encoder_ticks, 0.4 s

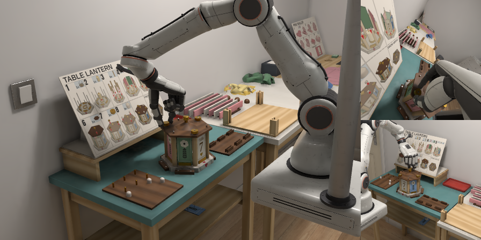R joints -18 28 90 -63 99 98, 609 47 170, -1 0 -100, -17 -98 0, 12, tips 22 43 177, 22 89 179, 10 63 98, -14 59 88, -31 58 79. Torso joints 530. Base. Camera -337 1160 720, 58 -73 -35, -79 -61 -3
1841,2368,3077,1335,3177,3163,12,22,43,177,22,89,179,10,63,98,-14,59,88,-31,58,79,530,0,0,2048

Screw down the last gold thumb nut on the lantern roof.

1841,2368,3077,1335,3177,3163,3,3,50,176,39,83,178,10,63,98,-14,59,87,-30,58,79,530,0,0,2048
